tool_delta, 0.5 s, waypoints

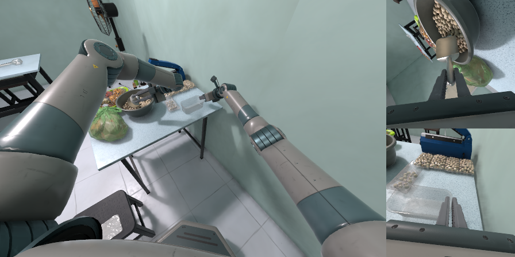R 60 540 783, -46 60 65, 82 0 58, 7. L -322 447 636, -91 41 4, 32 77 -55, 21. Camera 603, 0 74 67, 100 0 0

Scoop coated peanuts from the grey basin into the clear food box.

R500500500500500500500 L525512482471504460479
